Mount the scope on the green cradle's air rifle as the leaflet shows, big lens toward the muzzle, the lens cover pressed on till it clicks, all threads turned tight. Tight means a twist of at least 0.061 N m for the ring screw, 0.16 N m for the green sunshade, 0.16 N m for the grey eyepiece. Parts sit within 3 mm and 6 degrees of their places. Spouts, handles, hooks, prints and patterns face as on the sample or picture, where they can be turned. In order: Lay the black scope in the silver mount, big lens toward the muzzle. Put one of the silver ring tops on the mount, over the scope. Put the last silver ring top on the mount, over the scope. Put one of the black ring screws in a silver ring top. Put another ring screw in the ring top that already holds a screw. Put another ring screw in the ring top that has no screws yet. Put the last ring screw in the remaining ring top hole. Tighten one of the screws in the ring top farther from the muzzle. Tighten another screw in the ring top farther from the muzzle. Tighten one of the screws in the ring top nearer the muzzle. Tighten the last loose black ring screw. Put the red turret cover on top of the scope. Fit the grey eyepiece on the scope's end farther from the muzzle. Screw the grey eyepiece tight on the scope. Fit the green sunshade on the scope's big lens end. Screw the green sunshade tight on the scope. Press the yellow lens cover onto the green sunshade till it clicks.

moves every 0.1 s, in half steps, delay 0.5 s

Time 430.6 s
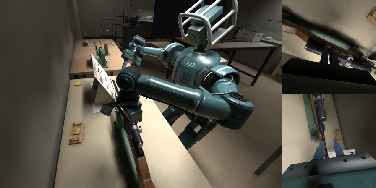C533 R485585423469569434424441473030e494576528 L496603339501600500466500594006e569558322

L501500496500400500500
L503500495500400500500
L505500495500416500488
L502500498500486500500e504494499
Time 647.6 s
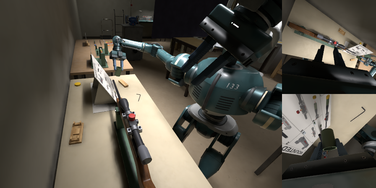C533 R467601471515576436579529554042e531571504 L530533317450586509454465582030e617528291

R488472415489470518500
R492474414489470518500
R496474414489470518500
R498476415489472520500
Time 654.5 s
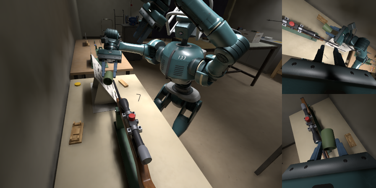C533 R468577400502574432400495492042e455566505 L499533402450586509455465582030e584529376

B498494500
hold
hold
hold
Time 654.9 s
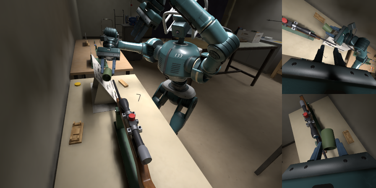C533 R465577407502574432400496492042e452566513 L496533409450586509455465582030e582529384

hold
hold
hold
R506506499500498502500
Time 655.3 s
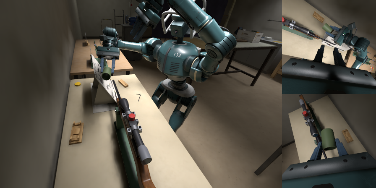C533 R465577409502574432400495492042e452566514 L495533411450586509455465582030e581529385

R512516498501496504500
R521532494504492510500
R533546491504488513500
R542558487505482517500
R548564486505480517500
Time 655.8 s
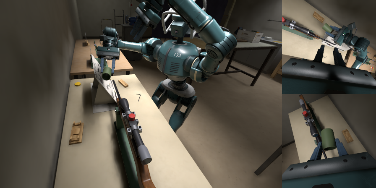C533 R465578409502574432401495491042e452566514 L495533411450586509455465582030e581529385

R546558486505482515500
R539550490502484514500
R527536491502488510500
R517522495501492506500
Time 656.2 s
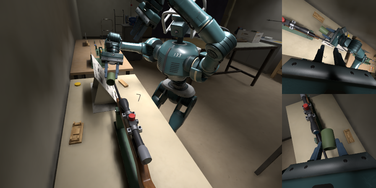C533 R472588407501576435403486481042e452569512 L495533411450586509455465582030e581529385

R510514496
R506508499500498502500
R504504499
hold
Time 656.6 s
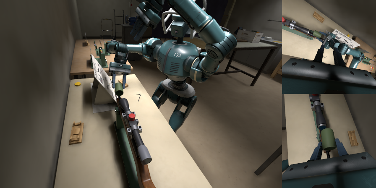C533 R481598404501577436408476470042e453572508 L495533411450586509455465582030e581529385

hold
hold
hold
hold
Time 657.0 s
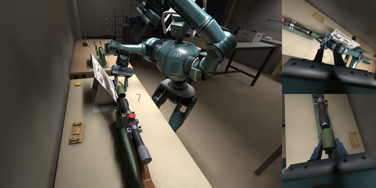C533 R482601404501577437409475467042e453573507 L495533411450586509455465582030e581529385

hold
R503504491
R507508481500498500500
R510508476
R508506476
R507504481500500502500
R504504487
R501504492500500500500
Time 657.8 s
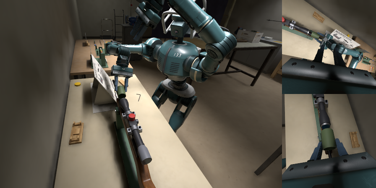C533 R483601403501578437409475467042e453573505 L495533411450586509455465582030e581529385

R497508496
R499510496493498497500
R499510496489496496500
R497512496485496494500
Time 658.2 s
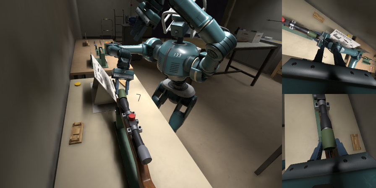C533 R485603398501578437409474466042e455573500 L495533411450586509455465582030e581529385

R497512496483496495500
R497512496483496495500
R498512498485496494500
R497510496489496496500
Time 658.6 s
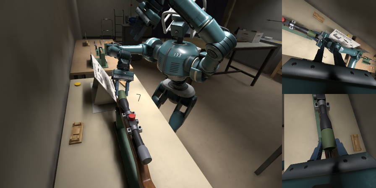C533 R484604397503575434409474467042e454576502 L495533411450586509455465582030e581529385

R499504494
R500504490
R504502485
R505502483
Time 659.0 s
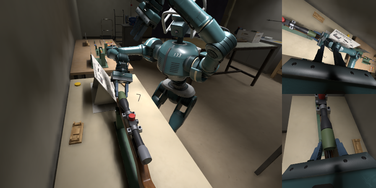C533 R484606397509566425409474467042e453582508 L496533411449586509455465582030e581529385

R505500481
hold
hold
hold
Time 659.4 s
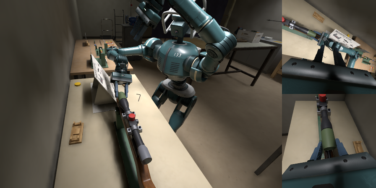C533 R484606396511563423409474466042e453583508 L495533411450586509455465582030e581529385

R505500483499500492500
R506500485501500484500
R504500487504500473500
R505500491507500468500
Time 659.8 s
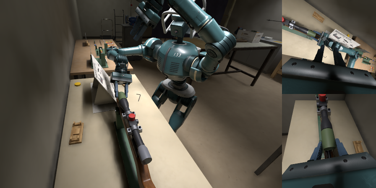C533 R484605396510564424409475466042e453582507 L495533411450586509455465582030e581529385

R503498493507500470500e501504496
R500498498504500477500
R499498504502500488500
R496498511
